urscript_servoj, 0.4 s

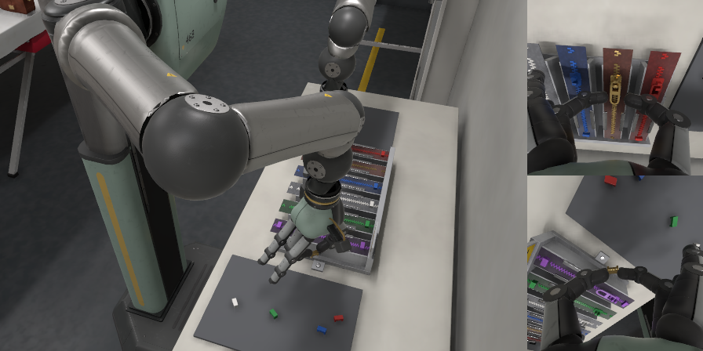R joints 98 44 -117 119 -70 -4 -61, 428 -221 72, -2 -3 -100, -72 -70 3, 10, tips 0 -17 129, 23 93 137, 0 10 131, -23 93 137. L joints 93 27 -112 123 -69 -10 91, 387 88 65, 1 -5 -100, 3 100 -5, 20, tips 0 21 129, 23 -95 135, 0 -17 131, -23 -96 135. Torso joints 801. Base. Camera 511 -760 761, -23 70 -67, 95 31 0
servoj([1.7099, 0.7659, -2.0370, 2.0772, -1.2296, -0.0758, -1.0695]) # right
rq_move(235) # right
set_thumb([0.000, -0.017, 0.129]) # right
set_index([0.023, 0.093, 0.137]) # right
set_middle([0.000, 0.010, 0.131]) # right
set_ring([-0.023, 0.093, 0.137]) # right
servoj([1.6184, 0.4761, -1.9501, 2.1403, -1.1971, -0.1664, 1.5943]) # left
rq_move(214) # left
set_thumb([0.000, 0.021, 0.129]) # left
set_index([0.023, -0.095, 0.135]) # left
set_middle([0.000, -0.017, 0.131]) # left
set_ring([-0.023, -0.096, 0.135]) # left
set_torso([0.801])
set_base([0.000, 0.000, 0.0000])

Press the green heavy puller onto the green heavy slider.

servoj([1.7019, 0.4338, -1.9895, 1.9041, -1.2392, 0.0143, -1.1635]) # right
rq_move(255) # right
set_thumb([0.000, -0.016, 0.128]) # right
set_index([0.023, 0.092, 0.137]) # right
set_middle([0.000, 0.007, 0.129]) # right
set_ring([-0.023, 0.096, 0.135]) # right
servoj([1.6838, 0.7271, -2.0017, 2.3578, -1.1701, -0.2477, 1.1187]) # left
rq_move(202) # left
set_thumb([0.000, 0.023, 0.129]) # left
set_index([0.023, -0.103, 0.129]) # left
set_middle([0.000, -0.020, 0.131]) # left
set_ring([-0.023, -0.103, 0.129]) # left
